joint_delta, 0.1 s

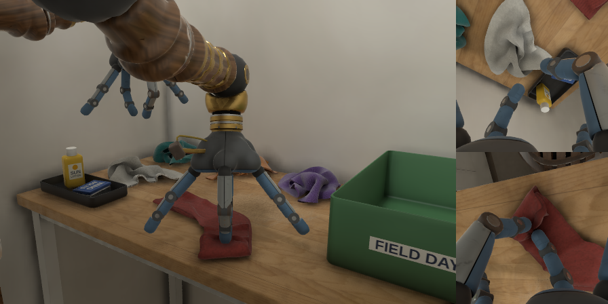R joints 9 -11 -23 90 -9 -95 -14, 353 -153 32, -24 -14 -96, 84 47 -28, 8, tips 0 -15 178, 136 0 166, 0 13 178, -137 0 166. L joints -48 3 48 103 -2 -104 74, 548 231 199, 0 0 -100, -26 -97 0, 41, tips 0 30 179, 146 0 158, 0 -30 179, -144 0 160. Torso joints 688. Base. Camera -181 -481 339, 83 50 -25, 52 -86 0

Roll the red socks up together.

R502488507514502522491523t500490501i510500492m500513501r495500496 L500500500500500500500499t500500500i500500500m500500500r497500497 B500500500
